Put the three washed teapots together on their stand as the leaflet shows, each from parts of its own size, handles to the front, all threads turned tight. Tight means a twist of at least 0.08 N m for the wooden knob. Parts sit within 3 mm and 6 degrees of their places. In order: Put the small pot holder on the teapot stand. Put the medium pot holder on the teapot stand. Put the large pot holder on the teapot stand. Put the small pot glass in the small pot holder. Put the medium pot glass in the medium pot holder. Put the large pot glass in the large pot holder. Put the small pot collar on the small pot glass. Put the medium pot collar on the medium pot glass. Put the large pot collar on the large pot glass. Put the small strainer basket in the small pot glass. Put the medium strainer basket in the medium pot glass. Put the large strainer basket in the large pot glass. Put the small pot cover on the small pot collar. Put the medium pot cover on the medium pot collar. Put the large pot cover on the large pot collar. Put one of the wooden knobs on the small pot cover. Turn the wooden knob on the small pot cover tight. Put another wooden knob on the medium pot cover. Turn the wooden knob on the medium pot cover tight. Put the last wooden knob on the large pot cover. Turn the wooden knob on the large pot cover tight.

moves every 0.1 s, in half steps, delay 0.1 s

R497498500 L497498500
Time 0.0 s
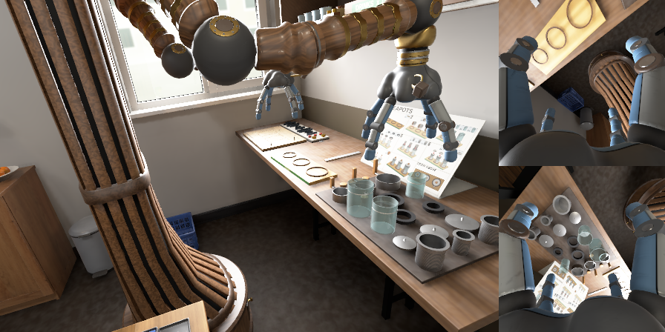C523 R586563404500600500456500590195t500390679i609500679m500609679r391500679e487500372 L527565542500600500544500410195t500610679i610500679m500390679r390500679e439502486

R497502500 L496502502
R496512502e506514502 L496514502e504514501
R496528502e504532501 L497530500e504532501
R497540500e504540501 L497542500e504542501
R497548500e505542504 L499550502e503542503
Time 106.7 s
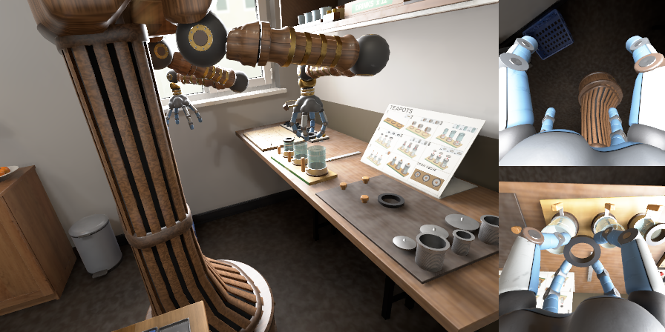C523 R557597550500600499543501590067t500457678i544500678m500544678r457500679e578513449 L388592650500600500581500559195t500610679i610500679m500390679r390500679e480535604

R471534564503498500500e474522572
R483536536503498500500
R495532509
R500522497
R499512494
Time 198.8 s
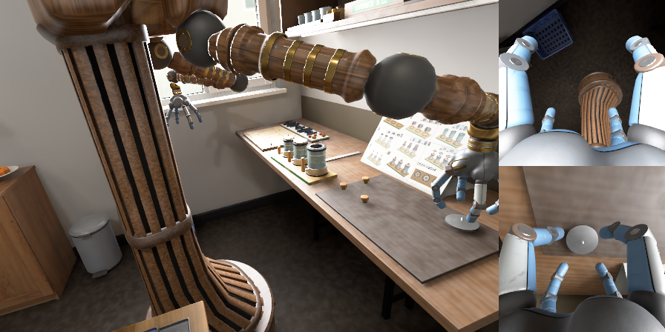C523 R646625417499600501541500591096t500442679i557500679m500558679r442500679e559523367 L389591649500600500581500559195t500610679i610500679m500390679r390500679e480534604

R496510502
R496504502
hold
hold
hold
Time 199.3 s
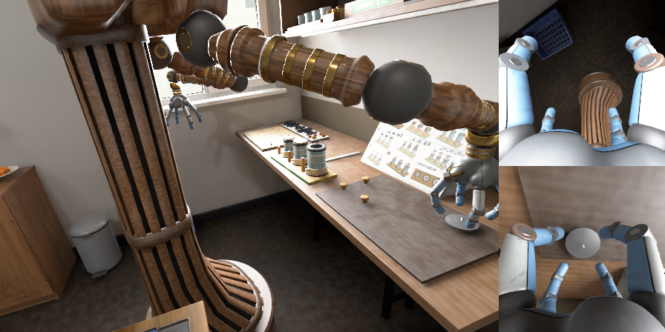C523 R646629417500600500541500591096t500442679i557500679m500558679r442500679e559525368 L389591649500600500581500559195t500610679i610500679m500390679r390500679e480534604

hold
hold
R497496503
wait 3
R496512502
R497526503e504514517
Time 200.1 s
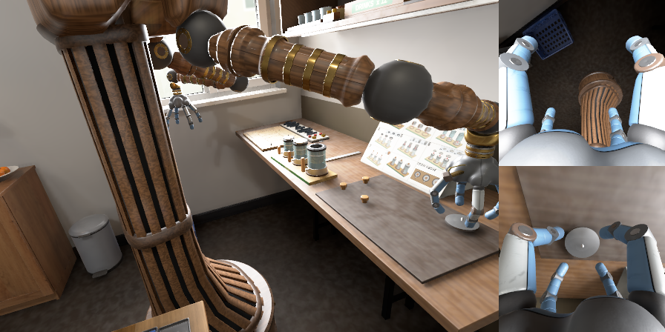C523 R646629417500600500541500591096t500442679i557500679m500558679r442500679e559525368 L389591649500600500581500559195t500610679i610500679m500390679r390500679e480534604

R499530502e506512518
R499524502
R497516500
R497510500t500503500i497500500m500497500r503500500
R497506500t500508500i491500500m500491500r509500500
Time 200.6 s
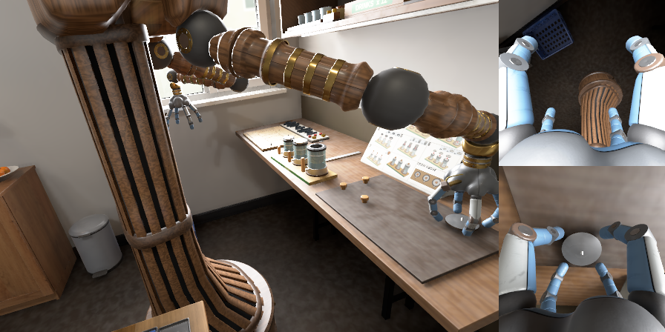C523 R646636417500600500541500591096t500442679i557500679m500558679r442500679e560528370 L389591649500600500581500559195t500610679i610500679m500390679r390500679e480534604

R497502500t500512500i488500500m500487500r513500500
Rt500501500i498500500m500498500r502500500
R497498500t500504499i494500498m500494498r506500498
Rt500507498i490500497m500490497r510500497
Rt500509497i488500496m500488496r512500496
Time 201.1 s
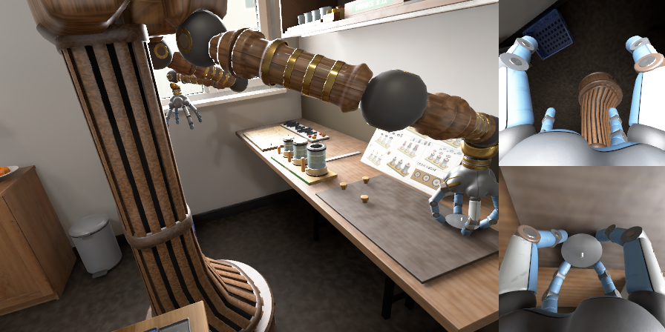C523 R646637418500600500541500591078t500451679i549500678m500549679r451500679e560529371 L389591649500600500581500559195t500610679i610500679m500390679r390500679e480534604

Rt500507498m500489497
hold
R496492502
R491472511
R481448523
R463442548e503470487
R448448569e505474494
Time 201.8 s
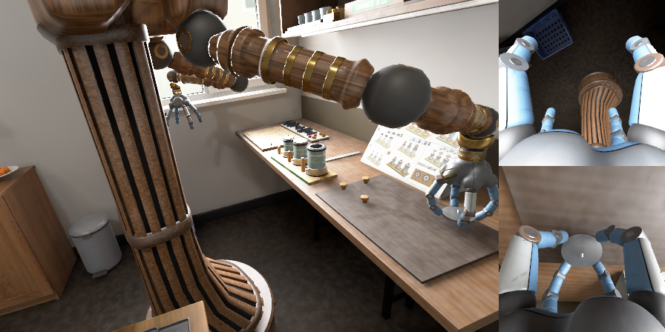C523 R643630421500600500542500591076t500452678i548500678m500548678r452500678e559527368 L389591649500600500581500559195t500610679i610500679m500390679r390500679e480534604

R441456581e504486501
R440460582e508488506
R440466582e513490513
R438468581e514492517
R437470583502498501500e516498524
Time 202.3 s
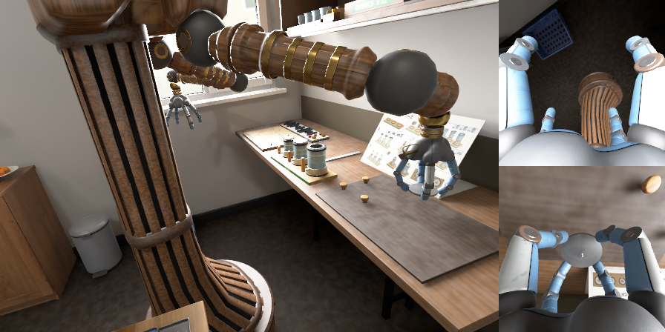C523 R627619444501600500542500591076t500452678i548500678m500548678r452500678e560521367 L389592649500600500581500559195t500610679i610500679m500390679r390500679e480534604

R438470584e518498528
R437470585e522498533
R438470584e525498542
R438472584e526500544
R438472584e524502546
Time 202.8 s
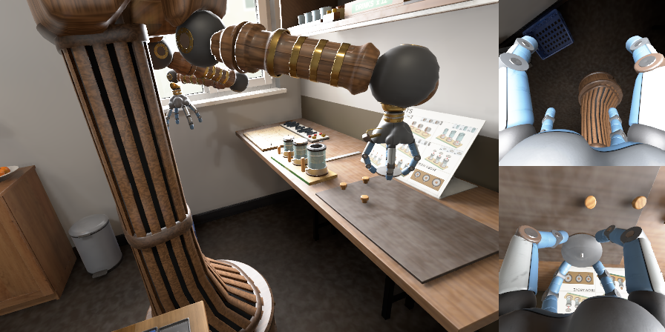C523 R610611467501600500541500591076t500452678i548500678m500548678r452500678e565520373 L389591650500600500581500559195t500610679i610500679m500390679r390500679e480534604

R438472581e526500553
R438472581e527500559
R438472584e526504563
R438470584e526500569
R438470581e525498570
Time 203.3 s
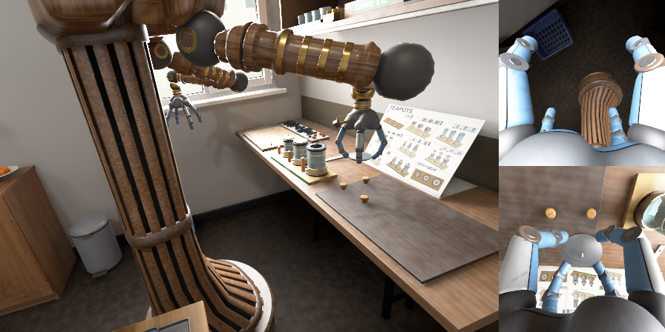C523 R593604491501600500541500591076t500452678i548500678m500548678r452500678e571520387 L389592650500600500581500559195t500610679i610500679m500390679r390500679e480534604

R438472581e523500573
R437474583e520502579
R437476583e518502585
R438478584e515502588
R440480582e511502590
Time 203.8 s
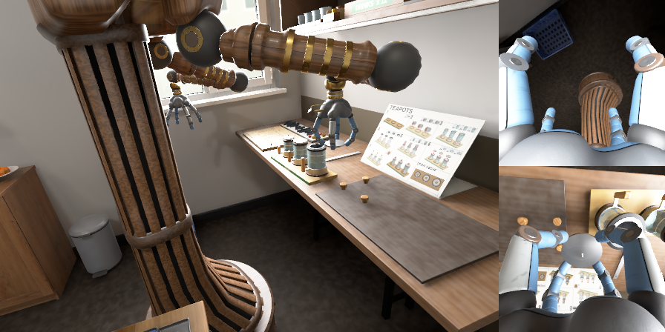C523 R576597514500600500541500591076t500452678i548500678m500548678r452500678e578519408 L389592650500600500581500559195t500610679i610500679m500390679r390500679e480534604

R441492578e505506588
R445504569e500512578
R466516542
R486522517
R496520502
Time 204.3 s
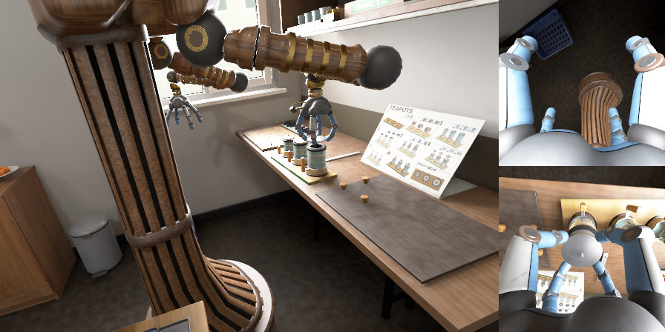C523 R563598532501600499541500591076t500452678i548500678m500548678r452500678e579521429 L388592650500600500581500559195t500610679i610500679m500390679r390500679e480534604

R498512496
R500506497
hold
R500500497
hold
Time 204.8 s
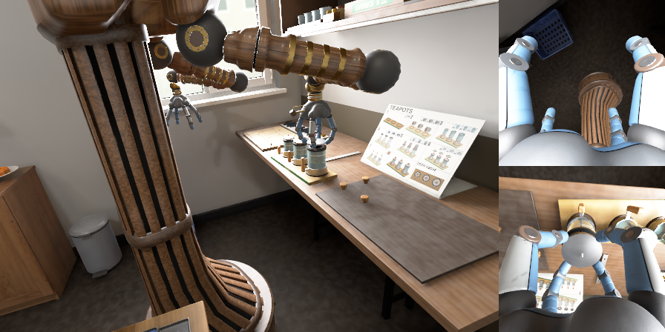C523 R563601533500600500541500591076t500452678i548500678m500548678r452500678e578523429 L388592650500600500581500559195t500610679i610500679m500390679r390500679e480534604

hold
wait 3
R499500494
hold
hold
hold
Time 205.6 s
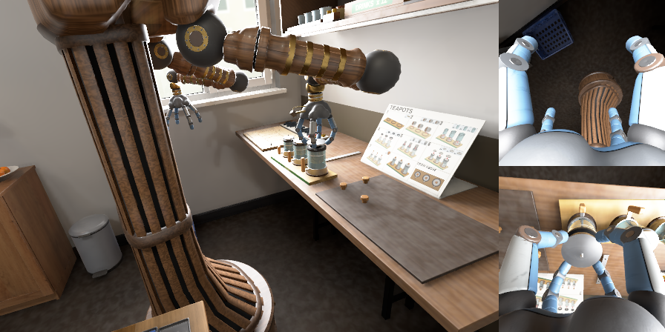C523 R563601532500600500541500591076t500452678i548500678m500548678r452500678e578523429 L388592650500600500581500559195t500610679i610500679m500390679r390500679e480534604

R500500497
R498504499
R498506499
R498508496
R498508496
R500508497
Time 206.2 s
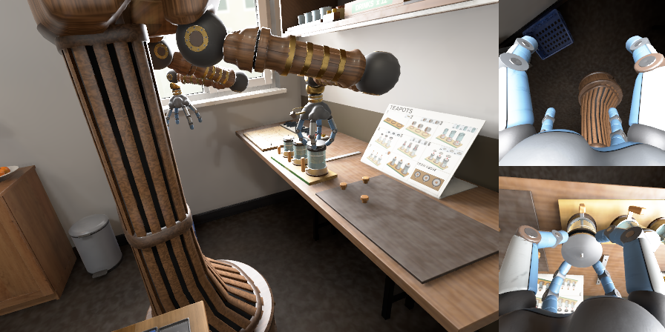C523 R563603532500600500541500591076t500452678i548500678m500548678r452500678e578524429 L388592650500600500581500559195t500610679i610500679m500390679r390500679e480534604

R500506497
R500506497
R500504497500500500500i490501497r510501497
hold
hold
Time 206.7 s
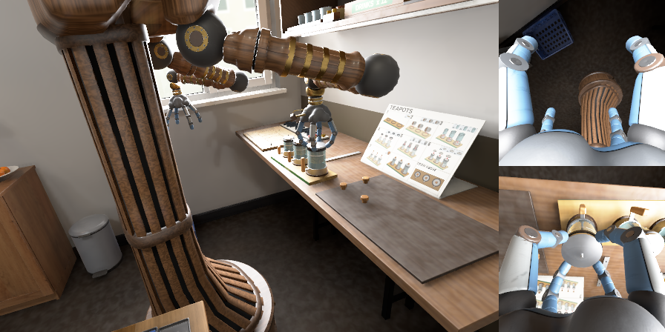C523 R563605532500600500541500591076t500452678i548500678m500548678r452500678e577525429 L388592650500600500581500559195t500610679i610500679m500390679r390500679e480534604

Rt500503499i495500499m500495499r505500499
R498498499t500499500i500499500m500499500r500499500
Ri501500500m500501500r499500500
Rt500499500i501500500m500502500r499500500
Rt500498500i502500500m500502500r498500500
Rt500497500i503500500m500503500r497500500
Rt500493500i507500500m500507500r493500500
hold
Rm500505500
R501492496t500504500i496501500m500496500r504500500
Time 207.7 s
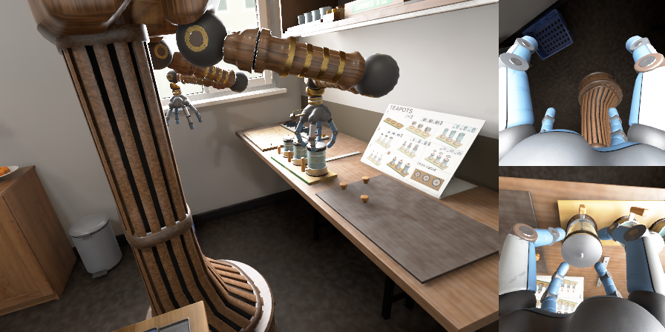C523 R563605532500600500541500591092t500444678i555499678m500555679r444500679e578525429 L388592650500600500581500559195t500610679i610500679m500390679r390500679e480534604

R503470490500498500500t500510500i490501500m500489500r511500500
R507454482500492500500t500511500i489500500m500488500r512500500e509470489
R511464465500480500500t500511500i489500500m500488500r512500500e509468471
R518482453500470500500t500511500i489500500m500488500r512500500
R518496450499464502500t500511500i489500500m500488500r512500500
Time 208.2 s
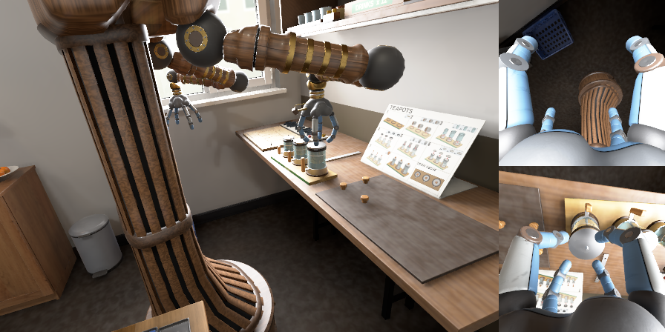C523 R565597528501600500534500594070t500455678i545500679m500545679r455500679e579520425 L388592650500600500581500559195t500610679i610500679m500390679r390500679e480534604

R518502453499464502500t500510500i489500500m500490500r510500500
R516504459500466500500t500502499i496500498m500495498r505500498
R513504462500466500500t500501500i499500500m500498500r502500500
R513506462500464500500i500500501m500499500r501500500e499486470
R513508462500466500500t500504499i495500499m500495499r505500499e499484470
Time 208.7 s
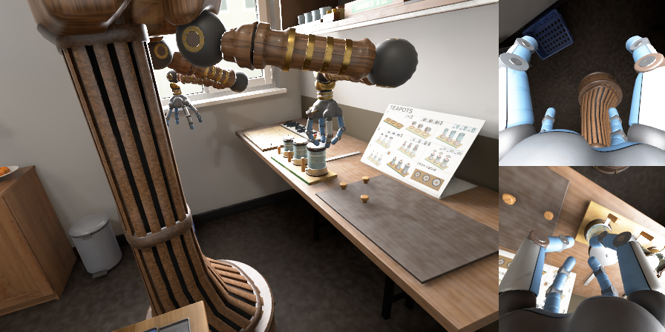C523 R569598516500600500500500600046t500466678i533500678m500532678r468500678e579517413 L389592650500600500581500559195t500610679i610500679m500390679r390500679e480534604

R514506465500466500500t500501500i499500500m500499500r501500500
R512508466500464500500i499500500m500499500r501500500
R512510466500464500500t500503499i495500498m500496498r504500498
R512512466500466500500t500499500i501500500m500501500r500501500
R511514468500466500500t500502499i497500499m500496499r504500499
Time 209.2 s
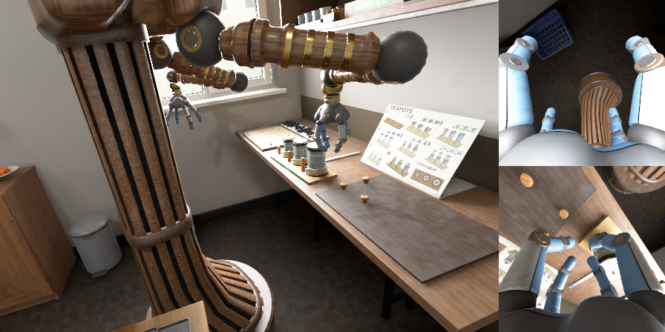C523 R573601507500600500465500594041t500469678i531500678m500529678r471500678e578514403 L389592650500600500581500559195t500610679i610500679m500390679r390500679e480534604

R511514468500466500500t500504499i494500498m500493498r507500498
R513516469500466500500t500506497i491500496m500491496r509500496e497492485
R511520471498466499500t500499502i503500502m500505502r495500502e499490486
R510522472500466500500e497494487
R507526472500466500500
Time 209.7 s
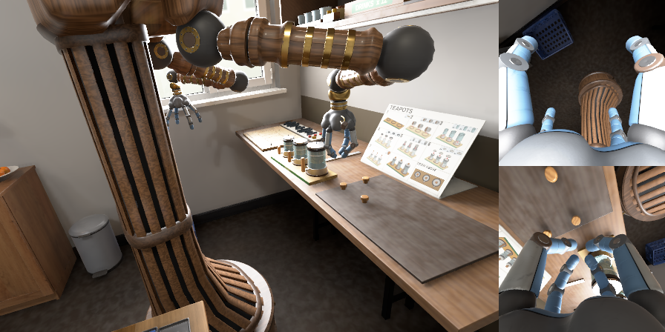C523 R577606498500600500436500577030t500473676i524500675m500523675r477500675e576512397 L389592650500600500581500559195t500610679i610500679m500390679r390500679e480534604

R509530474500464500500
R506534477500464500500
R505538481501466498500
R504544483501468498500
R503550487500470500500
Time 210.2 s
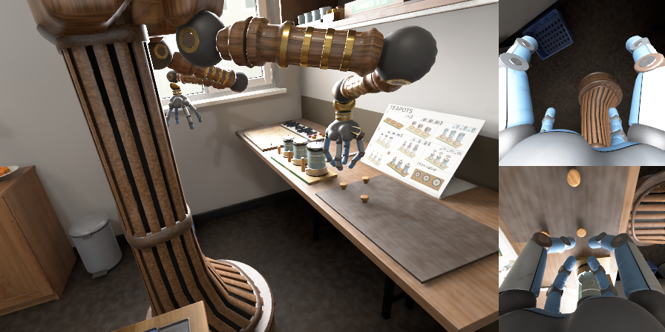C523 R579615492500600500414500550041t500470679i530500679m500530679r470500679e575513392 L389592650500600500581500559195t500610679i610500679m500390679r390500679e480534604

R502554491500476500500
R501544496501486498500
R500530497e501510511
R497518497e501508511
R498510499
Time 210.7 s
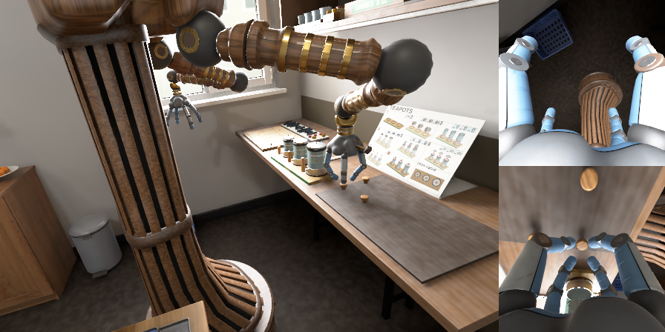C523 R580628490500600500406500534041t500470679i530500679m500530679r470500679e574518393 L389592650500600500581500559195t500610679i610500679m500390679r390500679e480534604

R498504499
hold
hold
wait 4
R497508500
R496518502
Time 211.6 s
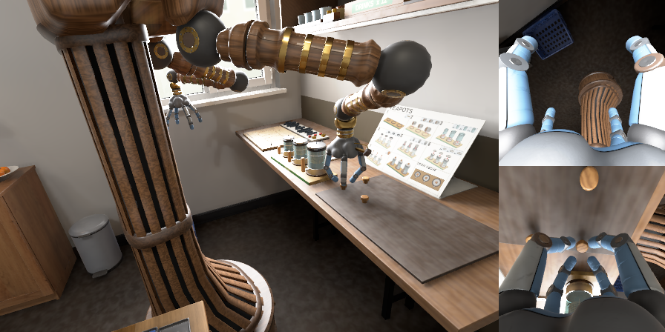C523 R580629490500600500406500534041t500470679i530500679m500530679r470500679e574519393 L389592650500600500581500559195t500610679i610500679m500390679r390500679e480534604

R497520500
R497516500
R497512500500500500500
R498508499t500504499i498500500m500498500r502500500
R500504497t500509499i492500500m500492500r508500500
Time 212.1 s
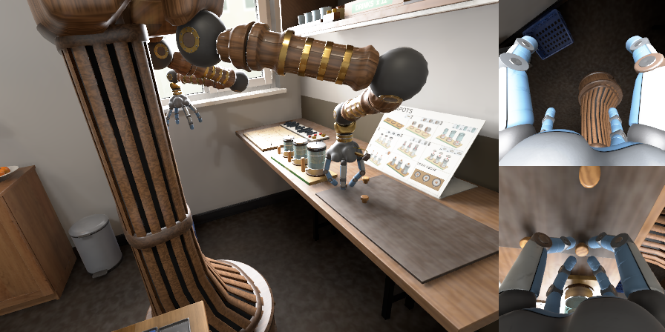C523 R580634490500600500406500534041t500470679i530500679m500530679r470500679e573522395 L389592650500600500581500559195t500610679i610500679m500390679r390500679e480534604

R498502499498500499500t500512500i488500500m500489500r512500500
Rt500507500i491500500r508500500
R500500500500500500500t500506497i490500495m500491495r509500495
Rt500513492i480500488m500479488r519500488
Rt500521486i470500479m500469479r530500479
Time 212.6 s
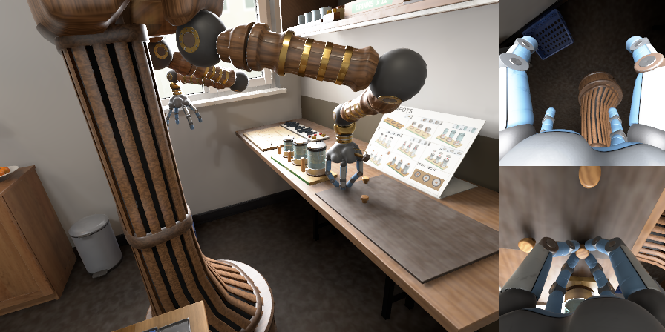C523 R580635490500600499406500534023t500480679i521500679m500522679r479500679e573522395 L389592650500600500581500559195t500610679i610500679m500390679r390500679e480534604

Ri470500479m500469479r530500480
Rt500520487
R498492499
R497468500500498500500
R496442502500494500500
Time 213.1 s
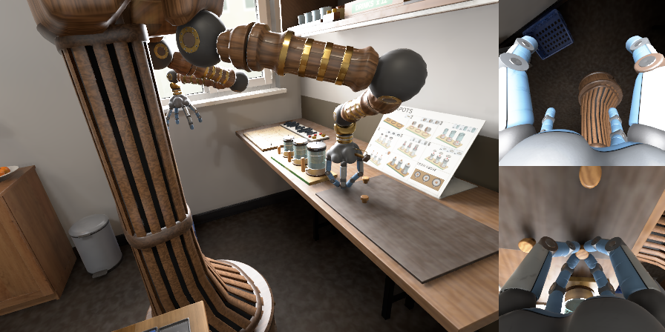C523 R580635490500600499406500534020t500481677i520500677m500521678r480500677e573522395 L389592650500600500581500559195t500610679i610500679m500390679r390500679e480534604

R495418509500484500500e515446504
R491406521500476500500e518436515
R483406536499470502500
R479412547499468502500
R476424558502466501500
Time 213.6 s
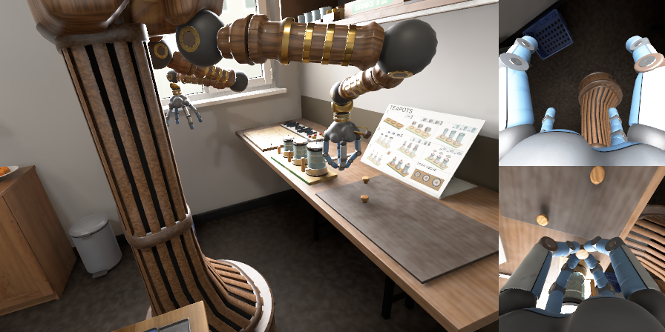C523 R578613495501600500401501517020t500481677i520500677m500521678r480500677e577508397 L389592650500600500581500559195t500610679i610500679m500390679r390500679e480534604

R472436565502466501500
R471450569499466502500e517474577
R471460572499466502500e515476582
R469468575500466500500e511486581
R467476574502464501500i471501481e506494580
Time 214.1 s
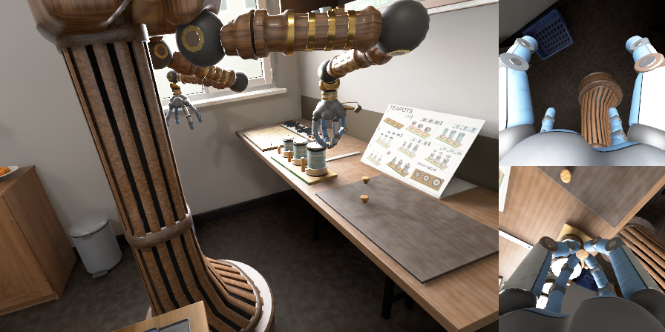C523 R571596514500600499401500484020t500481677i520500677m500521678r480500677e582499414 L389592650500600500581500559195t500610679i610500679m500390679r390500679e480534604

R470480574502466501500e503496581
R470484571503466500500e500496578
R470486571501466498500
R470486574501466498500
R469486573502466501500
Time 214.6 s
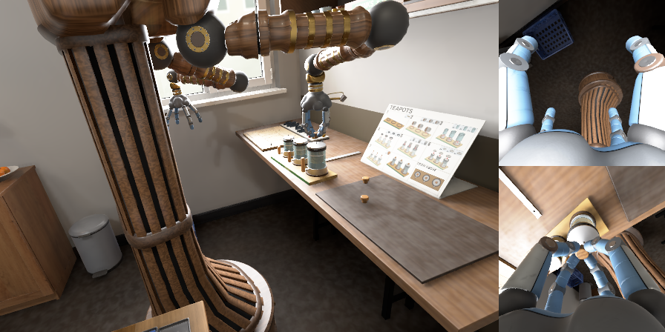C523 R563591535500600499412500452020t500481677i520500677m500521678r480500677e582496436 L389592650500600500581500559195t500610679i610500679m500390679r390500679e480534604

R469486573502466501500e487502578
R470486574501466498500e484496583
R469486575501466498500e480500584
R466486578503466500500e476504582
R466488581503466500500e472500584
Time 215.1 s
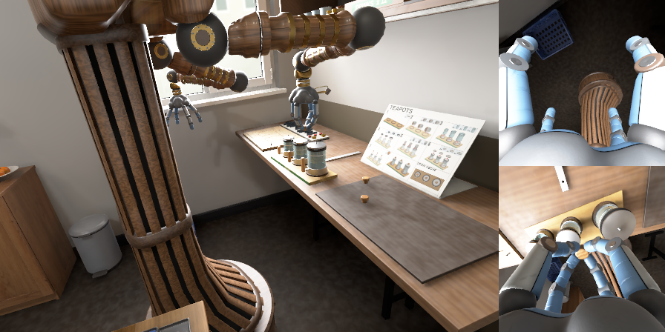C523 R554588557500600499433499425020t500481677i520500677m500521678r480500677e578496458 L388592650500600500581500559195t500610679i610500679m500390679r390500679e480534604

R467494584501466498500e466502588
R463498589501466498500e459512591
R462506590503468500500e453520591
R464522584503470500500e451522584
R472542565503476500500
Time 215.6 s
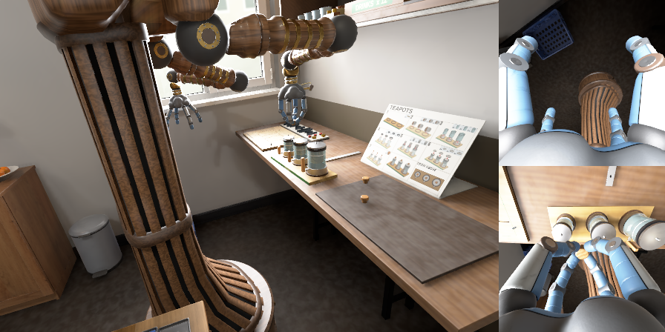C523 R544587582500600499461499408020t500481677i520500677m500521678r480500677e568498483 L388592650500600500581500559195t500610679i610500679m500390679r390500679e480534604

R480554546503482500500
R491548524503490500500
R497534503i471502481m500469479
R499520494
R501510496r529499482
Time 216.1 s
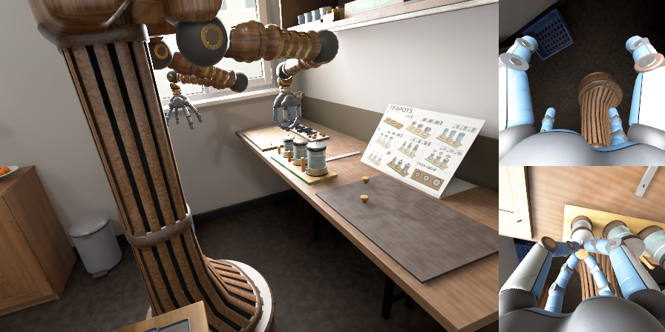C523 R540599594499600499475499403020t500481677i520500677m500521678r480500677e560506494 L389592650500600500581500559195t500610679i610500679m500390679r390500679e480534604

R500504497501500498500
R500504497
hold
hold
hold
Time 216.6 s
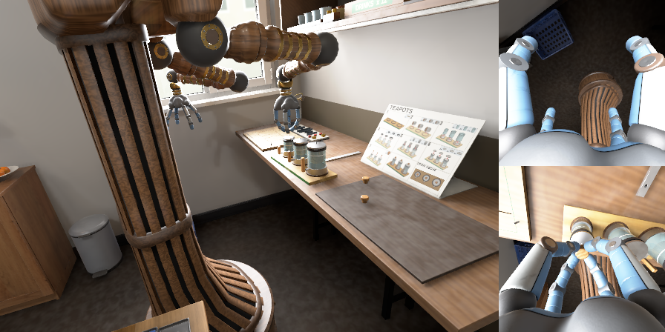C523 R540601594500600500475500403020t500481677i520500677m500521678r480500677e560507494 L388592650500600500581500559195t500610679i610500679m500390679r390500679e480534604

hold
hold
R498498496
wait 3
R500502497
R500506497
R500508497e494504508
R500510497e494504508
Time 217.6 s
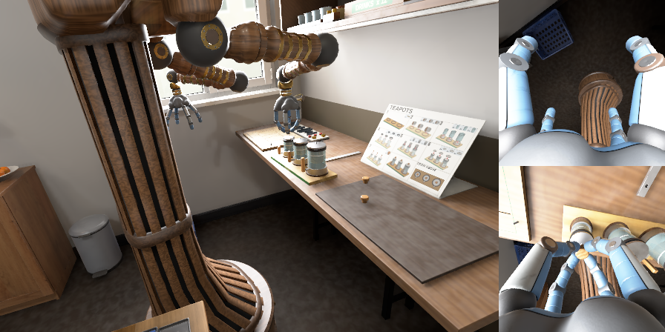C523 R540603594500600500475500403020t500481677i520500677m500521678r480500677e560507494 L388592650500600500581500559195t500610679i610500679m500390679r390500679e480534604

R500508497
R500508497
R500508497
R498508496
hold
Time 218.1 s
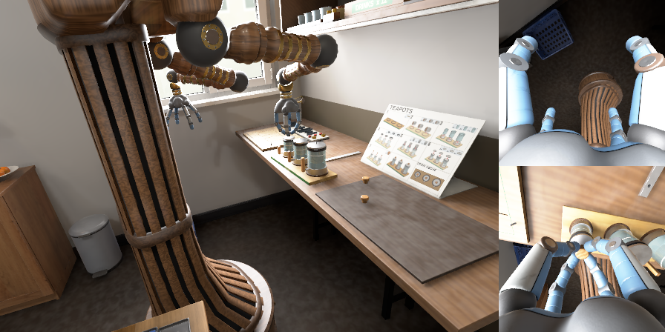C523 R540605594500600500475500403020t500481677i520500677m500521678r480500677e559508494 L388592650500600500581500559195t500610679i610500679m500390679r390500679e480534604

hold
R500506497
R500508497500504500500m501468478
R498508496500526500500
R498508496500552500500e496508502
R500508497500574500500e496506502
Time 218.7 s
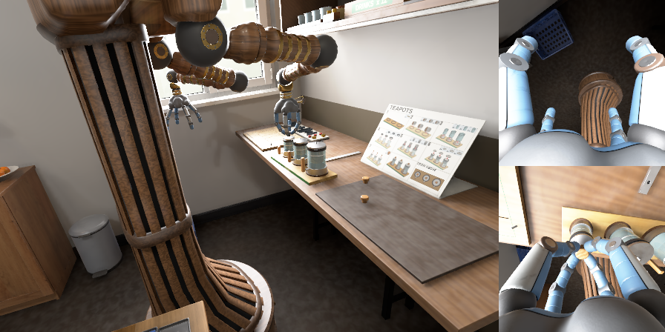C523 R540605594500600500467500406019t500481677i520500677m500521677r480500677e559509494 L388592650500600500581500559195t500610679i610500679m500390679r390500679e480534604

R500508497500588500500e495510503
R498508496500592500500e495512503
R498508496500592500500e495514503
R498508496500594500500e495514503
R498508496500594500500e495514503
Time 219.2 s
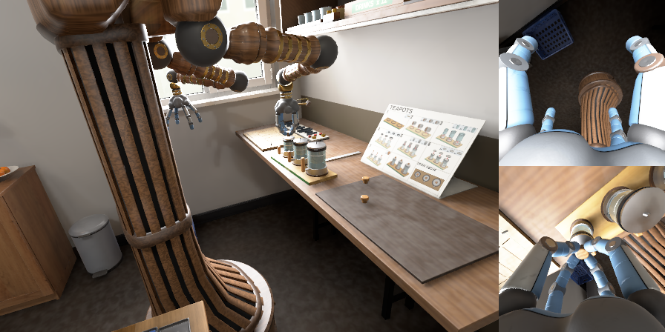C523 R540605594500600500409500459019t500481677i520500677m500521677r481500677e559510494 L388592650500600500581500559195t500610679i610500679m500390679r390500679e480534604

R498508496500594500500e495514503
R498508496500594500500e495514503
R498508496500592500500e495514503
R500508497500592500500e493514505
R498508499500594500500e492522504
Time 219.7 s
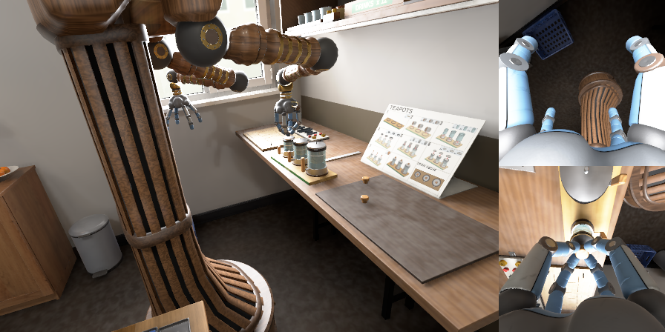C523 R540605593500600500411500546019t500481677i520500677m500520677r481500677e559511493 L388592650500600500581500559195t500610679i610500679m500390679r390500679e480534604

R497508497500594500500e488558495
R498508496500594500500e483584489
R500508497500594500500e482566493
R500508497500594500500e487536497
R498508496500592500500e490524500
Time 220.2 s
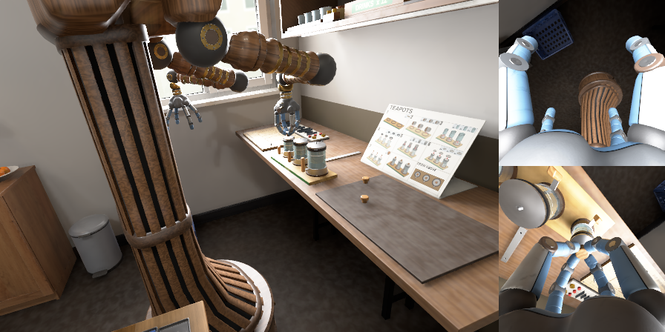C523 R540605594500600500481500598019t500481677i520500677m500520677r481500677e557524491 L388592650500600500581500559195t500610679i610500679m500390679r390500679e480534604

R498508496501592498500e492522501
R498508496501594498500e492522501
R501508496500594500500e490522500
R501508496500594500500e489522501
R500508497500594500500e487524503
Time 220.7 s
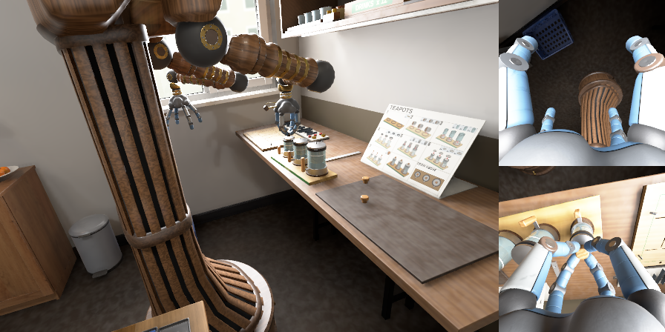C523 R540606594500600500565500576019t500481677i520500677m500520677r481500677e556529490 L388592650500600500581500559195t500610679i610500679m500390679r390500679e480534604

R498508496500594500500e487524503
R500508497500596500500e487522503
R501508496500596500500e486524501
R499508494500598500500e486526501
R498508496500598500500e485526503
